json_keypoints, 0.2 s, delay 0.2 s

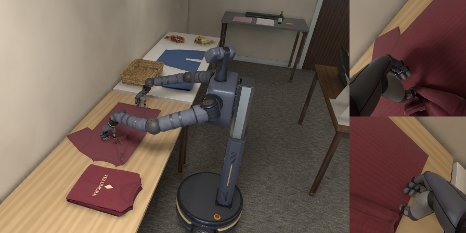R 660 -256 33, -20 0 -98, 98 -3 -20, 29, tips 15 24 124, 21 69 125, 4 69 125, -13 70 122, -28 71 109. L 718 197 34, -15 3 -99, -97 20 16, 31, tips 15 -24 125, 21 -70 126, 4 -70 126, -13 -70 121, -27 -71 109. Base. Camera -35 1577 1254, 18 -81 -56, -97 -25 4
{"right": {"points": [683.4, -256.8, 150.2, 635.4, -255.7, 37.5, 683.8, -257.0, 27.7], "thumb": [15.0, 24.4, 123.9], "index": [21.0, 68.7, 125.5], "middle": [3.6, 69.0, 125.2], "ring": [-12.6, 69.7, 121.9], "little": [-27.6, 71.4, 108.9]}, "left": {"points": [736.4, 193.6, 152.1, 693.5, 202.6, 37.5, 742.8, 192.3, 29.6], "thumb": [15.0, -23.7, 124.6], "index": [21.0, -69.5, 125.7], "middle": [3.9, -69.7, 125.5], "ring": [-12.7, -69.8, 121.3], "little": [-27.5, -71.4, 108.8]}, "base": [0.0, 0.0, 0.000]}

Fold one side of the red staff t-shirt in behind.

{"right": {"points": [688.0, -257.5, 178.7, 655.1, -256.6, 60.6, 704.8, -258.0, 57.3], "thumb": [15.0, 24.5, 123.9], "index": [21.0, 68.8, 125.5], "middle": [3.6, 69.0, 125.1], "ring": [-12.8, 69.3, 121.5], "little": [-27.6, 71.5, 108.8]}, "left": {"points": [737.9, 195.6, 180.0, 707.8, 199.6, 61.1, 758.6, 193.3, 59.0], "thumb": [15.3, -23.6, 125.0], "index": [21.2, -70.1, 125.7], "middle": [4.0, -70.1, 125.4], "ring": [-12.7, -69.6, 121.2], "little": [-27.4, -71.5, 108.8]}}
